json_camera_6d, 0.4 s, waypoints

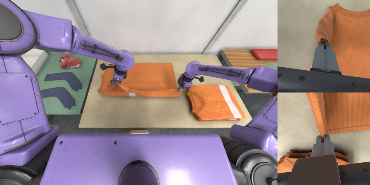R 314 -22 705, 0 56 83, 0 -83 56, 4. L -157 -68 602, -44 41 80, 2 -88 47, 3. Base. Head 0 62. Camera 1501, 0 -47 -88
{"right": {"position": [0.314, -0.022, 0.705], "rotation": [-1.000, 0.001, -0.003, -0.003, -0.828, 0.561], "gripper": 0.004}, "left": {"position": [-0.157, -0.068, 0.602], "rotation": [-0.897, -0.226, -0.381, 0.022, -0.882, 0.470], "gripper": 0.003}, "base": [0.000, 0.000, 0.000], "head": [0.001, 1.083]}

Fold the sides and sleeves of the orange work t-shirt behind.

{"right": {"position": [0.314, -0.034, 0.715], "rotation": [-1.000, 0.001, -0.003, -0.003, -0.810, 0.587], "gripper": 0.000}, "left": {"position": [-0.154, -0.103, 0.628], "rotation": [-0.899, -0.309, -0.312, 0.114, -0.850, 0.514], "gripper": 0.000}, "base": [0.000, 0.000, 0.000], "head": [-0.001, 1.082]}
